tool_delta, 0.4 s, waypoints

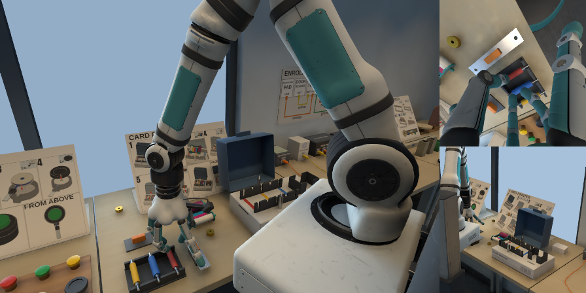R -122 475 509, 0 100 0, -88 0 -47, 31, tips 0 -23 147, 109 -35 133, 13 19 146, -14 19 146, -109 -35 133. Base. Camera 567, 0 37 93, 100 -1 0

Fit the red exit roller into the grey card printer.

R500500522500500500499t500501499i504499496m500500500r500500500l496499496
